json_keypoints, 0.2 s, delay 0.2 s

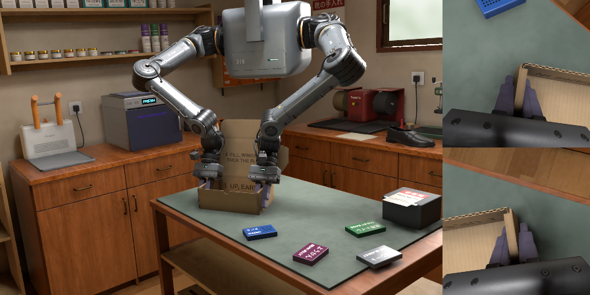R 427 -89 866, 47 1 -88, 2 -100 0, 14. L 426 121 869, 50 1 -87, 3 -100 1, 14. Base. Camera 1622 620 1359, -86 -45 -22, -45 89 -7
{"right": {"points": [370.4, -89.9, 971.5, 427.0, -71.7, 865.9, 427.7, -106.1, 865.9]}, "left": {"points": [366.7, 120.0, 973.0, 426.6, 104.0, 868.9, 425.7, 137.7, 868.7]}, "base": [0.0, 0.0, 0.000]}

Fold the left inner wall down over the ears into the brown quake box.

{"right": {"points": [366.7, -90.6, 949.2, 427.9, -74.0, 846.2, 428.5, -104.3, 846.1]}, "left": {"points": [363.4, 120.4, 967.7, 425.3, 105.7, 864.8, 424.5, 136.8, 864.6]}, "base": [0.2, -0.1, 0.000]}
